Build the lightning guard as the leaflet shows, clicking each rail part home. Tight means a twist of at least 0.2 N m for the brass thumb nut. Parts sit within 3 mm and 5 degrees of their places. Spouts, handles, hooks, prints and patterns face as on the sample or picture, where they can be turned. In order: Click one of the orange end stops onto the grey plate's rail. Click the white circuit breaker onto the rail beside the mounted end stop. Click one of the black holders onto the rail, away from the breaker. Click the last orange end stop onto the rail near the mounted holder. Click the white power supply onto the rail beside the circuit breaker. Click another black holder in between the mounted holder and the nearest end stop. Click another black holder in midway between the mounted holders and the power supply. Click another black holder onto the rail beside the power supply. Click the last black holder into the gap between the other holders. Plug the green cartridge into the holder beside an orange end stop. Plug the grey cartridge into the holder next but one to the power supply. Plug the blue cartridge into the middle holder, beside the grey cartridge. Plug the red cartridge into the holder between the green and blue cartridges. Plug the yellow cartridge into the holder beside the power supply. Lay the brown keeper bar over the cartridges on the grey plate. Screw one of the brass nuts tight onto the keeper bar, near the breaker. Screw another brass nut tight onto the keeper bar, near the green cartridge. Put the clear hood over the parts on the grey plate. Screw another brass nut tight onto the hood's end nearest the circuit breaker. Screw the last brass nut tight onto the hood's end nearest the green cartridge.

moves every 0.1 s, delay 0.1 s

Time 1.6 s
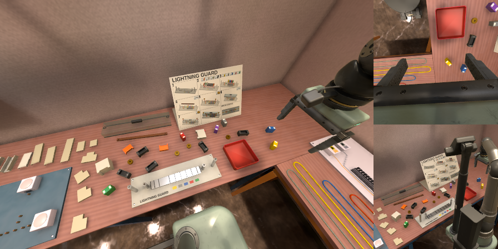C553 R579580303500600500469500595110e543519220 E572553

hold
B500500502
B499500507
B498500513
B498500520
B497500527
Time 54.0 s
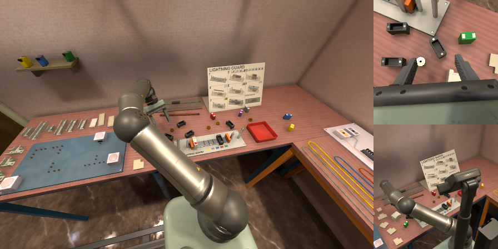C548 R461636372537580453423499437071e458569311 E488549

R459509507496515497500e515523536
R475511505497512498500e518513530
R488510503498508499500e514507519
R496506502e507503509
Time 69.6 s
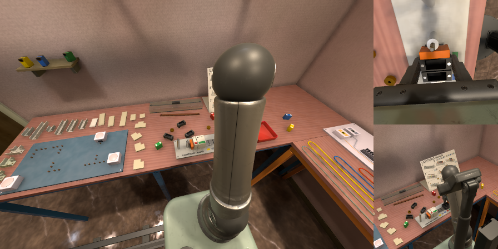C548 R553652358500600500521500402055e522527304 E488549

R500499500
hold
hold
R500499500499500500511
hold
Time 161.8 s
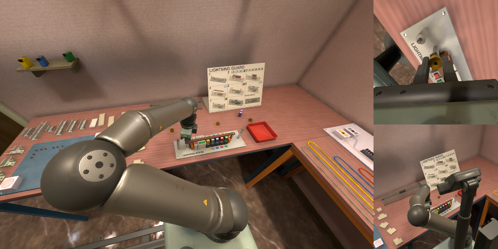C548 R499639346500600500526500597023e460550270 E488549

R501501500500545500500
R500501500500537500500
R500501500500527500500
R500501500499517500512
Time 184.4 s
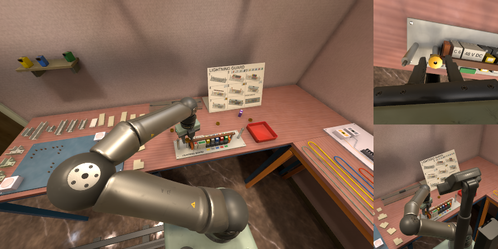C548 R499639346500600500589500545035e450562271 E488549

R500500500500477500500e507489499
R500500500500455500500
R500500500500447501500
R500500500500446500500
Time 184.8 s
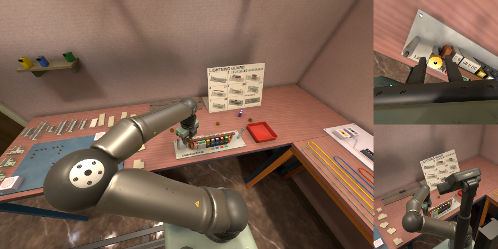C548 R499639346500600500562500579035e454557271 E488549

R500499500500446500500
R499499500500447500500
R500500500500447500500e531474500
R500500500500446500500
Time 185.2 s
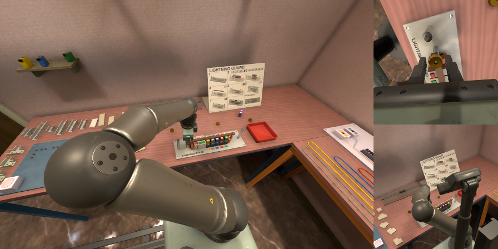C548 R499639346500600500485500599035e467543270 E488549

R500500500500446500500
R500499500500447500500
R500500500500447500500
R500500500500446500500e536483507
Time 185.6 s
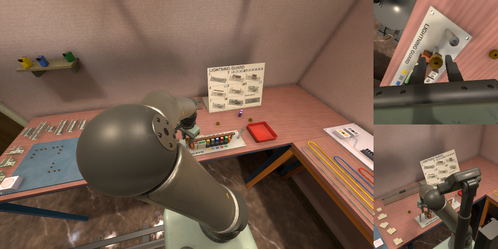C548 R499639346500600500417500556035e483532271 E488549

R500500500500446500500
R500499500500447500500
R501499500500447500500
R500500500500447500500e526493507
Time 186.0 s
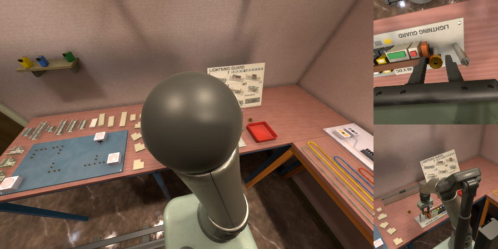C548 R499639345500600500402500478035e499524274 E488549

R500500500500447500500
R500500500500447500500
R500500500500447500500
R500500500500447500500
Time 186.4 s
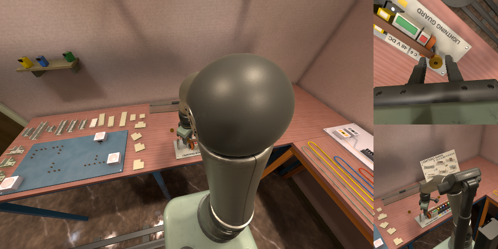C548 R499639345500600500449500414035e510522277 E488549

R500500500500446500500
R500500500500446500500e504500502
R500500500500447500500
R500500500500447500500
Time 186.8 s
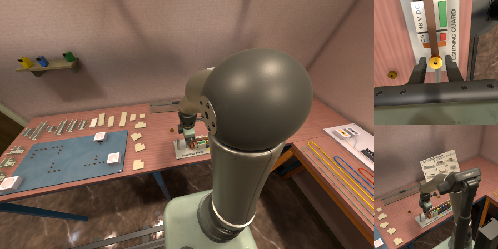C548 R499639345500600500528500404035e514521279 E488549

R500500500500446500500
R500500500500448500500
R500500500500459500500
R500500500500473500500
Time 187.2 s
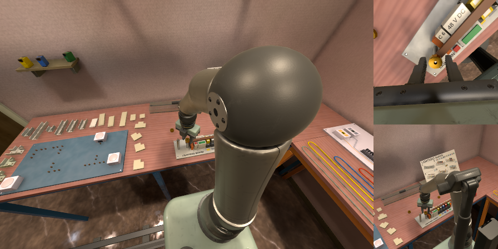C548 R499639346500600500588500452035e517521280 E488549

R500500500500486500500
hold
hold
R499500500500500500465
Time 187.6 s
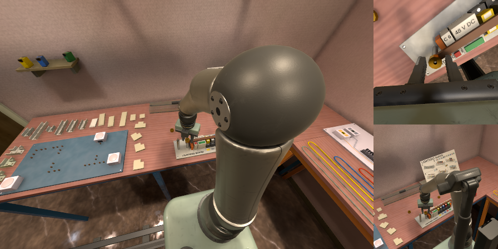C548 R499639346500600500595500469035e517521280 E488549

hold
hold
hold
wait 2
R500500500500512500500
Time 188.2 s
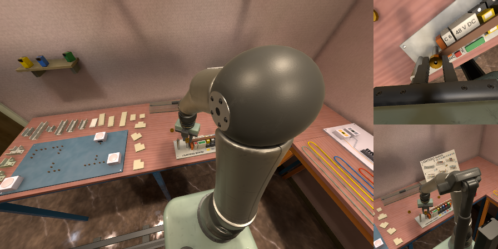C548 R499639346500600500595500469023e517521280 E488549

R500500500500525500500
R500500500500539500500e494501498
R500500500500549500500
R500500500500553500500
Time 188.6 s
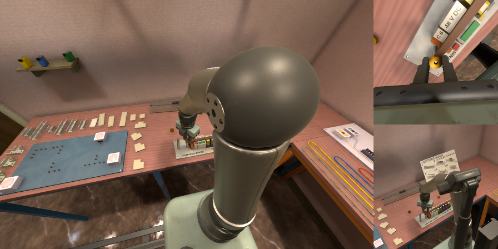C548 R499639346500600500572500430023e516521279 E488549

R500500500500554500500
R500500500500555500500e493500498
R500500500500555500500
R500500500500554500500
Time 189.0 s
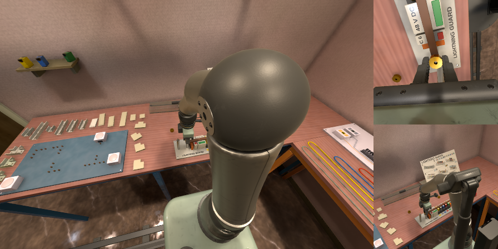C548 R499639346500600500497500400023e514521279 E488549

R500500500500554500500e489502496
R500500500500555500500
R500500500500554500500e482504495
R500500500500554500500
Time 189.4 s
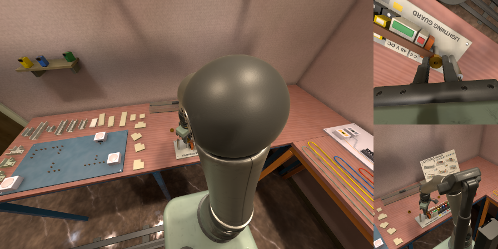C548 R499639346500600500425500434023e509522277 E488549

R500500500500554500500
R500500500500555500500e467510492
R500500500500555499500
R500500500500554499500
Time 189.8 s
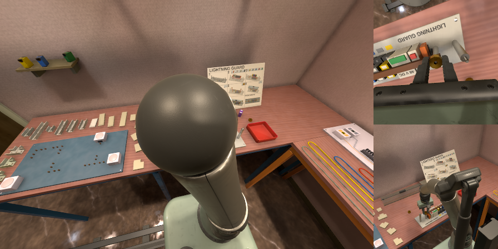C548 R499639345500600500401500512023e498525274 E488549

R501500500500554500500
R501500500500554500500e458522494
R501500500500554499500
R501500500499554499500
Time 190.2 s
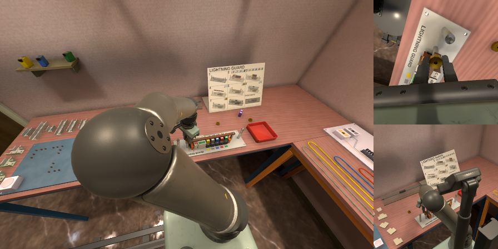C548 R499639345499600500441499581023e481532271 E488549

R501500500499553499500
R500500500500545499500
R501500500500538499500
R501500500500535500500
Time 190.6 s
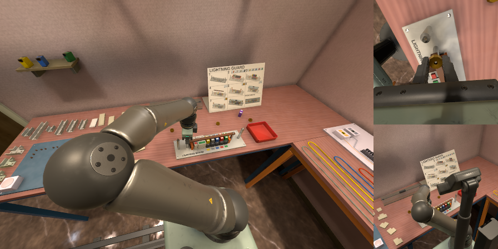C548 R499639346500600500508500600025e466543270 E488549

R500500500500532500500
R500500500500520500500
hold
hold
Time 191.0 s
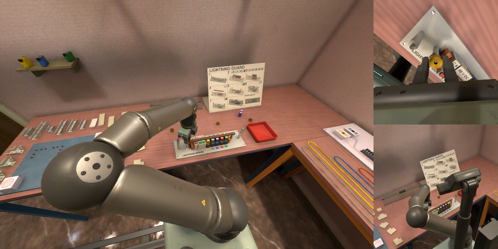C548 R499639346500600500543500590024e460550270 E488549

R501500500500500500511
hold
hold
hold
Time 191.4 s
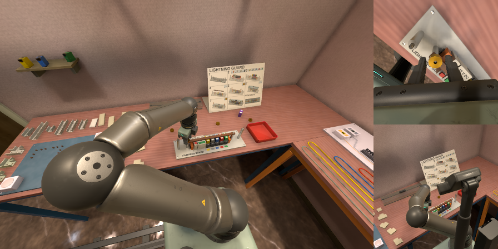C548 R499639346500600500544500590035e460550270 E488549

R500499500
R500491500500498500500
R500484500500495500500
R502483502500490500500
R504487504500485500500
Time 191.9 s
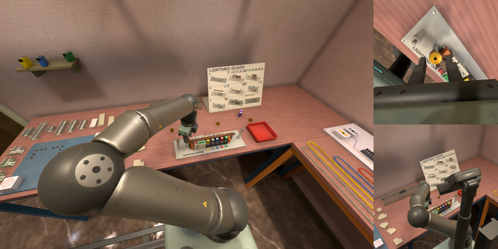C548 R499634346500600500538500592035e461549269 E488549

R509493508500482500500
R512498511500481500505e513489514
R514501513500481500500
R514502512500481500500
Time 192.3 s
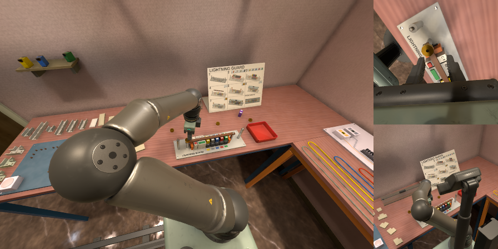C548 R503632350500600500512500599040e466543271 E488549

R515502513500482500500
R515503514500482500500
R516504514500481500500
R516503514500481500500
